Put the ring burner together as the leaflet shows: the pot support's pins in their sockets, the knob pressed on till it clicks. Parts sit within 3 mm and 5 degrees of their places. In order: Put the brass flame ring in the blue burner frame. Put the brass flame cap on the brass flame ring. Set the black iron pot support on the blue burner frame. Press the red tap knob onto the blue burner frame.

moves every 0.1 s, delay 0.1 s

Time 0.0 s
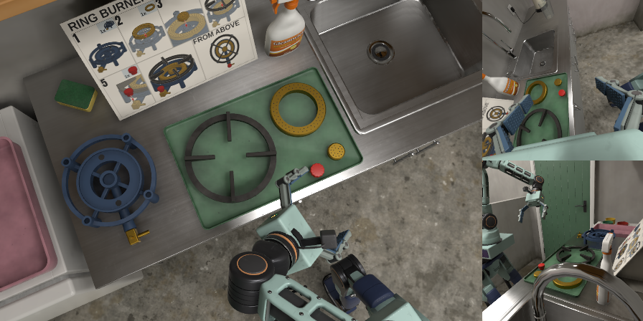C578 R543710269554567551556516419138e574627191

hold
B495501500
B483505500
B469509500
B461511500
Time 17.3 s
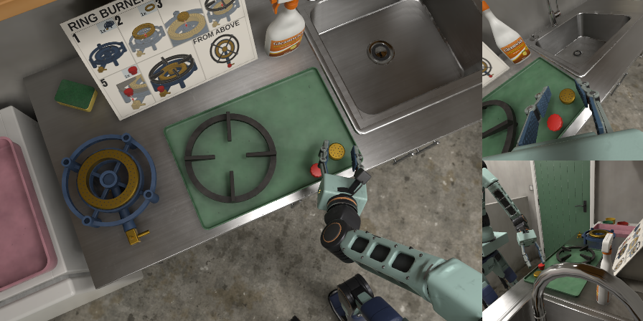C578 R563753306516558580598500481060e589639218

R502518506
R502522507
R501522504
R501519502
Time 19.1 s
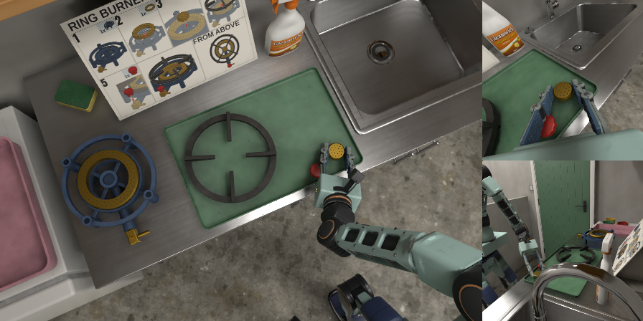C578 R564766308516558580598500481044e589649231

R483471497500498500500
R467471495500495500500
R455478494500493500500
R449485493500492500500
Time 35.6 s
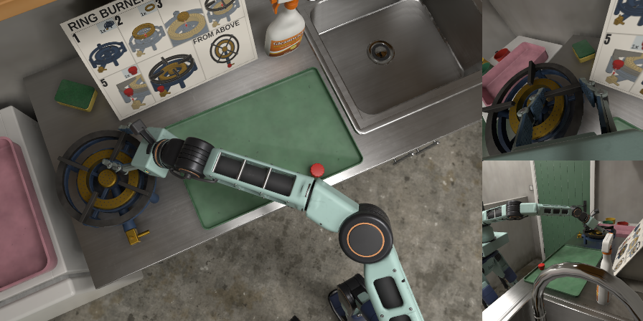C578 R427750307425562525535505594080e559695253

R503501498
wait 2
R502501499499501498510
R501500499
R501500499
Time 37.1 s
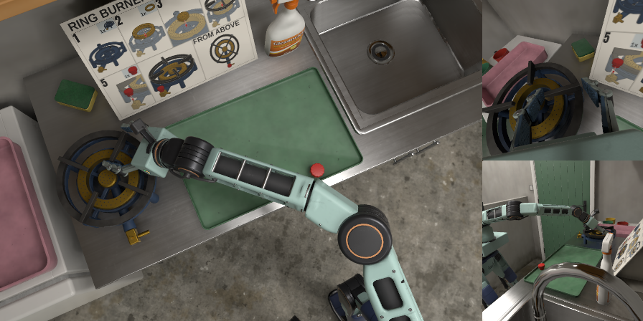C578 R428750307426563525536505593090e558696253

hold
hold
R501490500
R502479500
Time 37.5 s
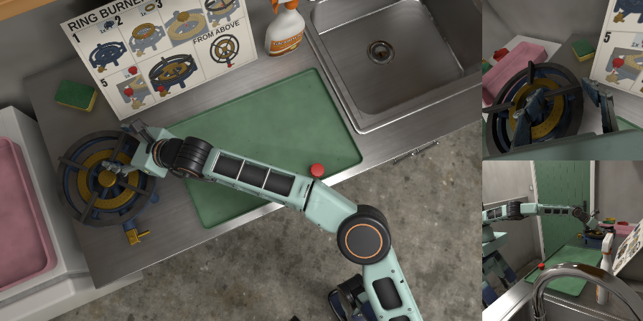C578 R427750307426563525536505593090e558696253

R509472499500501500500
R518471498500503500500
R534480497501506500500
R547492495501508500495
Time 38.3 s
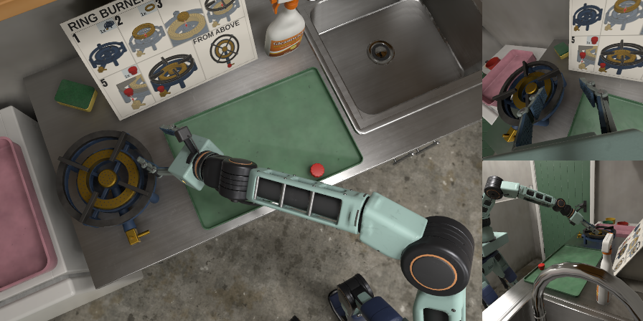C578 R455738304433562540554504584080e576664243

R523504498499507499500e491472472
R522504498500507499500e486475471
R523505496500507498495e494481478
R524504496500508499500e513492495
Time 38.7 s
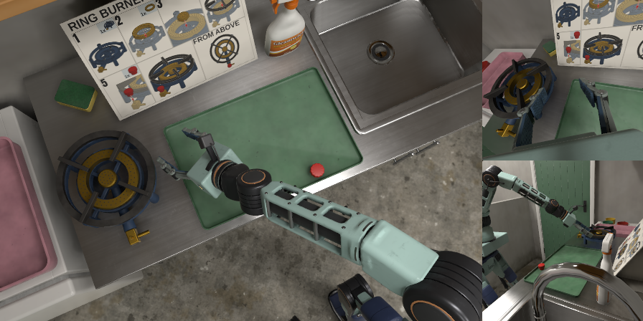C578 R466740303438563547562504578078e572651230

R526503498500508500500
R525503498500508500500
R525503497500509500495
R537505496501512499500
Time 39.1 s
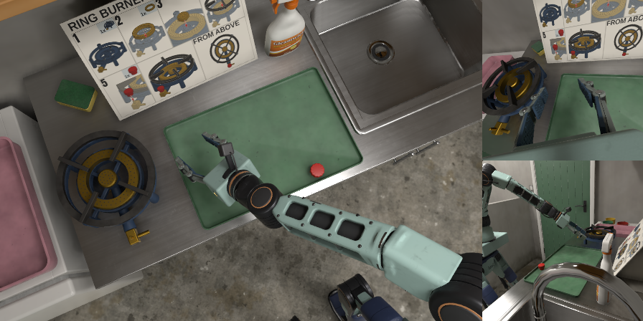C578 R477741302444563554572503570073e579648229

R549506495501516499495
R553506494501518500500
R552507495501517499495
R553508495500517499500
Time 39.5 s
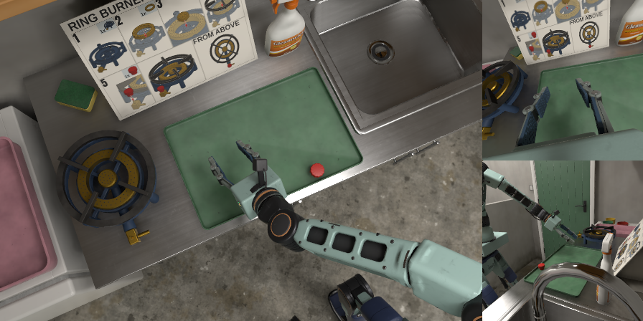C578 R498743300459562567586502551063e588645226

R553508495500517499495
R553507495500517499500
R554507495500516499497
R554508494501515499500
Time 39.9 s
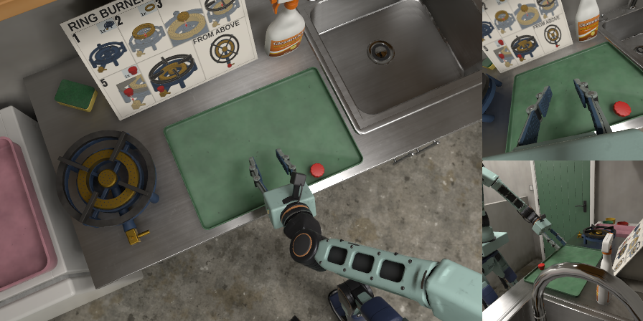C578 R521746297477561575596502528054e592640220

R552508495501514499500
R549508496500512499500
R544507496500509499500
R533506496500507499500
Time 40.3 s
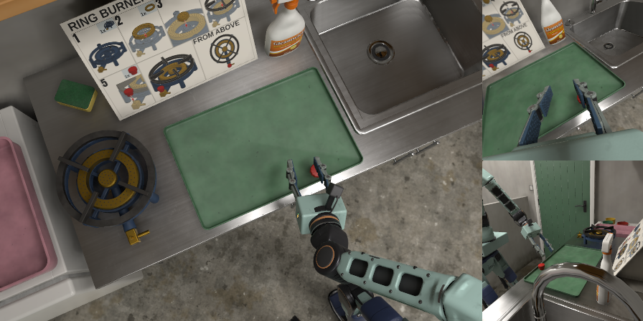C578 R543750295491560579599501510053e596637215

R521505498500504499500
R512505499499502499500
R505503500
R501501500500501500500
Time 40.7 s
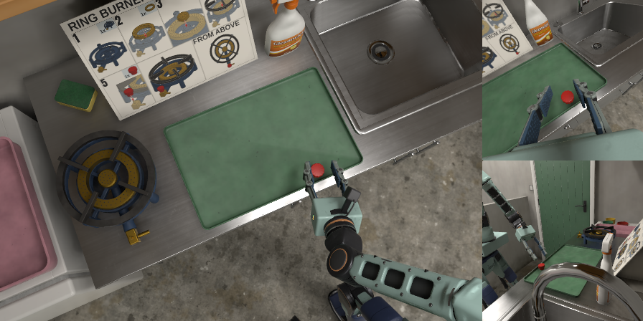C578 R551752294496561579600500505053e598637213

hold
hold
hold
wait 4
R500510502
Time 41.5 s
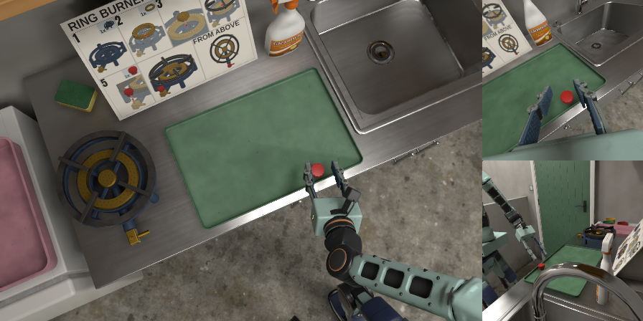C578 R551752294496561579600500505053e598637214

R500519505
R500523506
R500523504500500500497
R500520502
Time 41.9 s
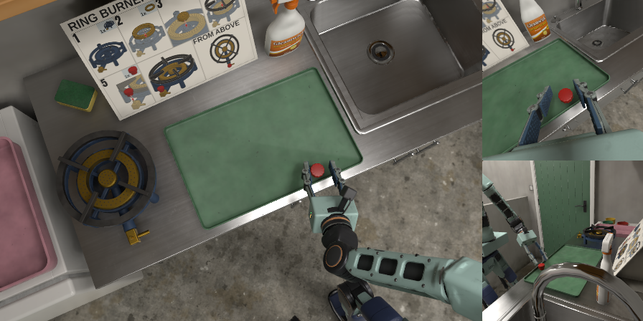C578 R552760296496561579600500504053e599642222

R500516500
R500509499
hold
R500500500
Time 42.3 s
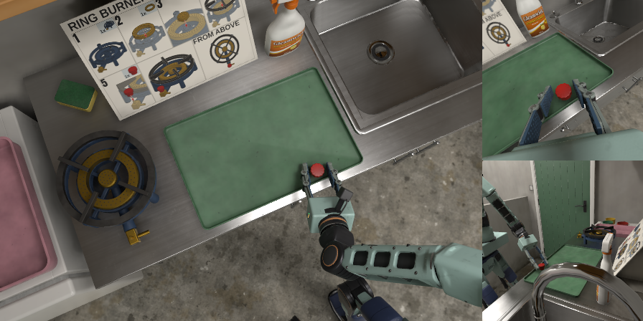C578 R551766296496561579600500504050e599648230

R500500500500500500471
hold
R500500500
hold
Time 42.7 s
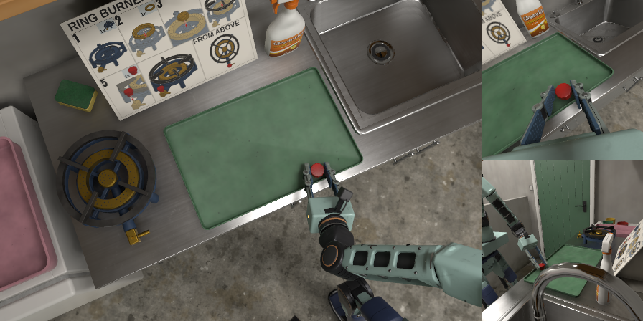C578 R551766296496561579600500504035e599648230

hold
hold
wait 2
R500490500
R497480499
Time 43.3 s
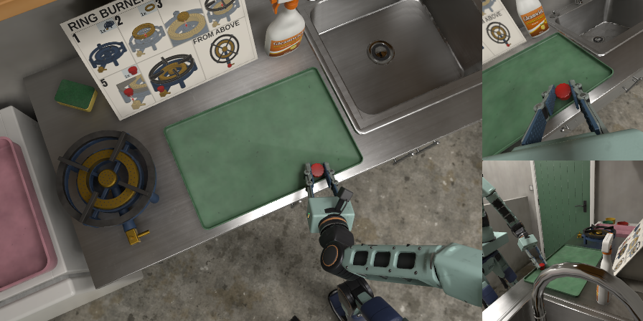C578 R552765296496561579600500504034e599648230

R486474494500498500500
R474473490500496500500
R462479485500494500500
R455486483500493500500e486495492
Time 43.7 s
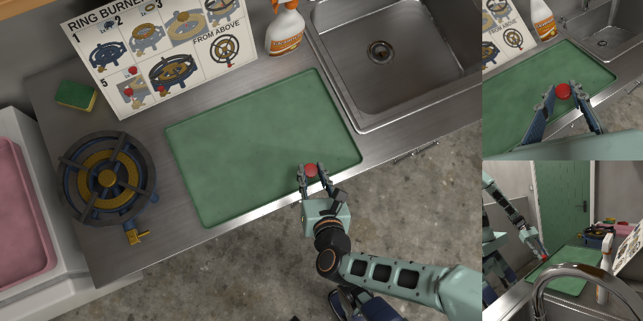C578 R543754293493561579600500509034e596640219

R453491483500492500500e486500500
R452493482500490500500e486501503
R452496481500489500500e486503505
R452497481500489500500
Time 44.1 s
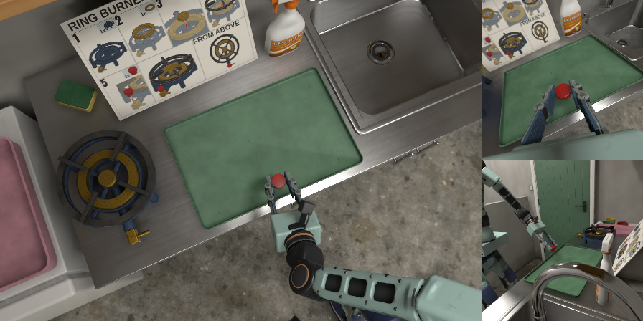C578 R525750286485561578598500520034e589639218

R452497482500489500500
R452497482500489501500
R451498481500488501500
R451497481500488500500
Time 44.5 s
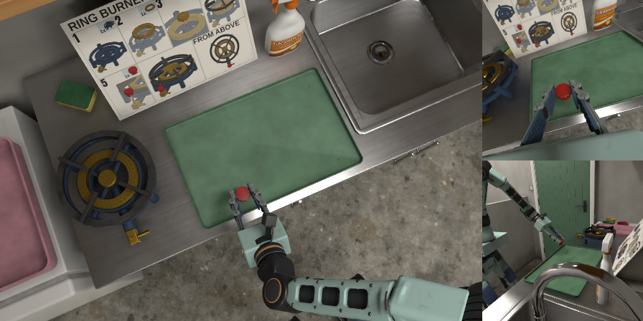C578 R501749277470561574593500537034e582641221

R452497481500488500500e485509509
R451497481500488501500e485510510
R452497481500488501500e483511508
R452497480500489500500e482511507
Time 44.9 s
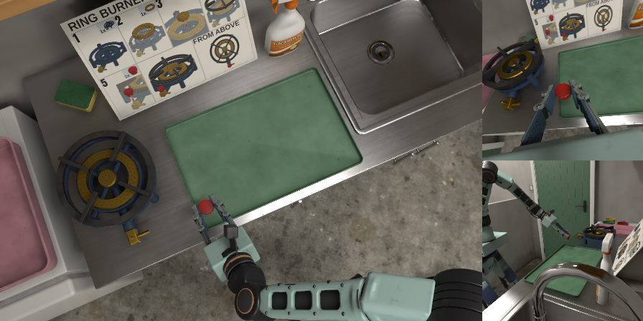C578 R482748269460561568586500551034e574645224

R452497480500489500500e480512506
R451498481500490501500
R452498482500491501500
R453498482500491501500
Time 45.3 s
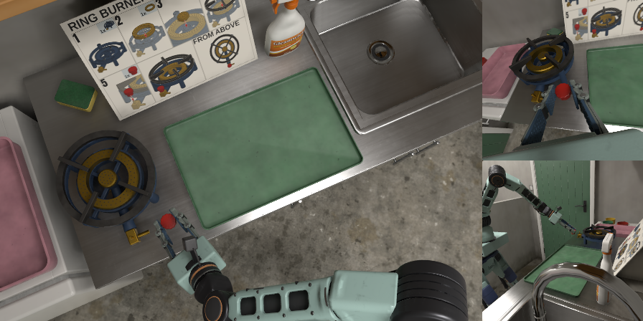C578 R458747260448561560576500565034e565651227

R457500482500492500500
R462501485500494500500
R472502489500496501500
R482504493
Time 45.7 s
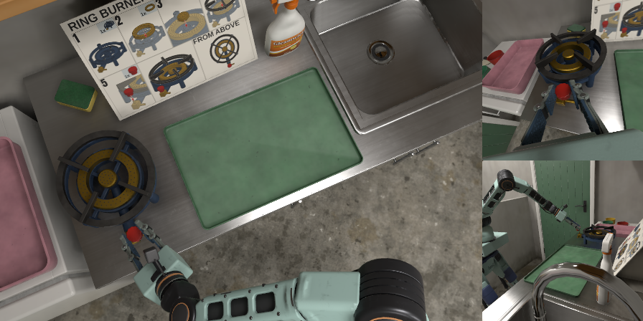C578 R441747254443561555569499572034e554656227

R491505497500499501500
R497504499500499500500
hold
R501501500
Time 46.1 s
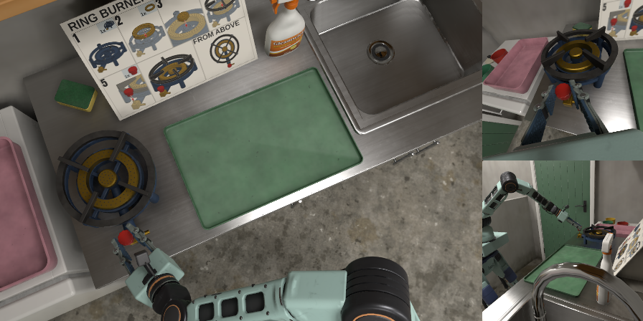C578 R436749252441561554568500574034e550659228

hold
hold
hold
R500504501
R499508502
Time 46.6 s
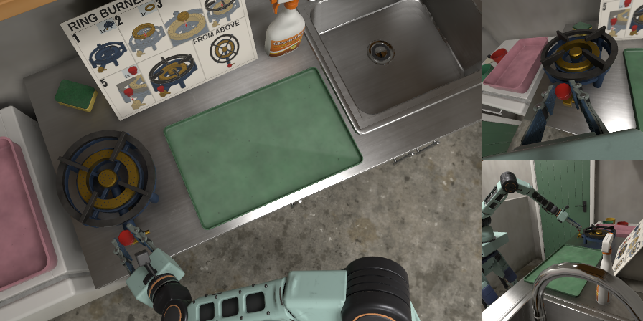C578 R436749252441561554567500574034e550660228

R499509501
R500507500
R500508500
R499509500
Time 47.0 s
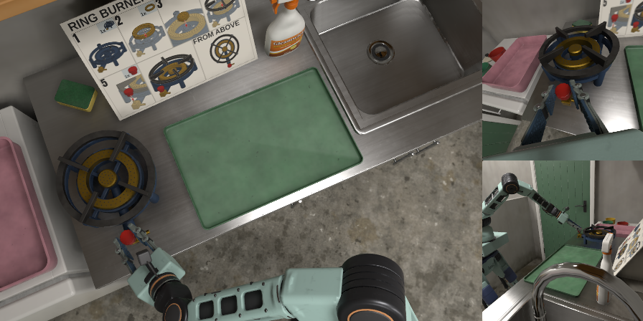C578 R436752252442561554568500574034e549661229

R500507500
R500509500
R499511500
R499513500
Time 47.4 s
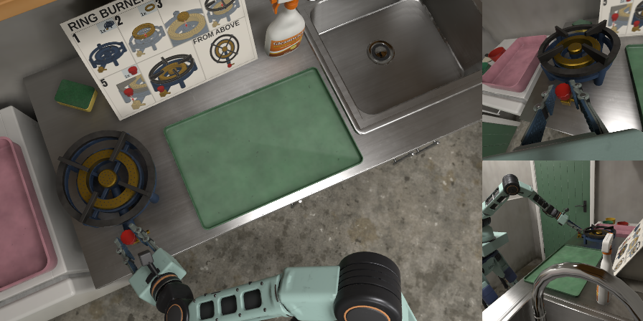C578 R436754252441559554568500574034e548663230

R499513500
hold
R499513500
hold
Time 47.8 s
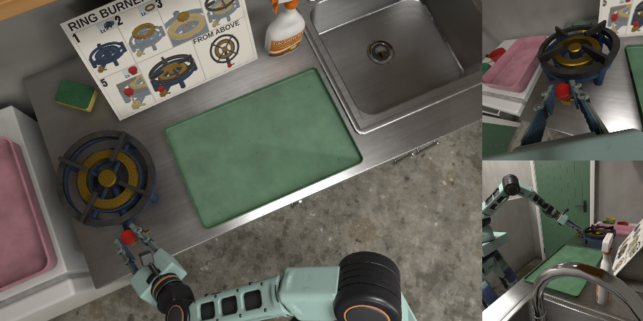C578 R436754252441559555568500574034e548663230

R499512500
R499508500
R499504500
R499500500
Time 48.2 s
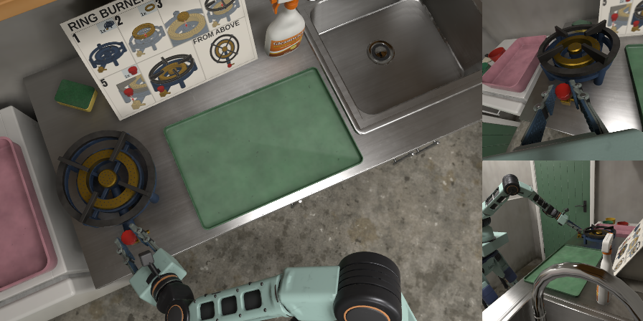C578 R436754252441560554568500574034e548663230

R499498500
R499497500
hold
hold
R499499500500500501518
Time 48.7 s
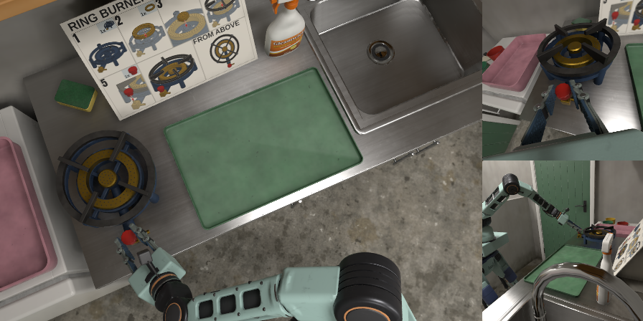C578 R436754252442561554568500574034e549662229

R500500500
hold
hold
hold
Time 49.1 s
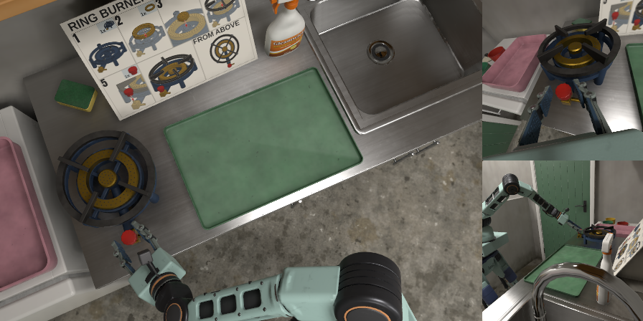C578 R436754252441561554568500574052e549662230

R501499500
R502490499e506495500
R505478496500500500508
R511468491
R515462485500500500521
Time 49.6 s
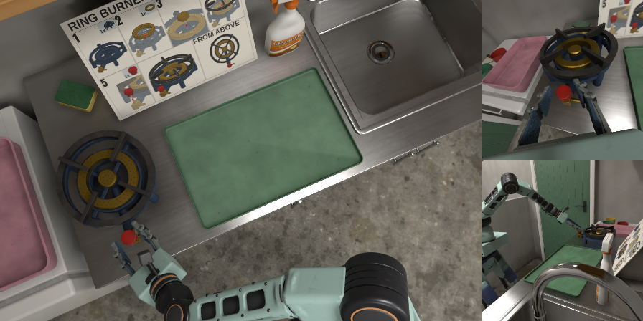C578 R437749251441561554568500574054e551660229

R521465481
R523471479500500499516
R519479483
R512487489
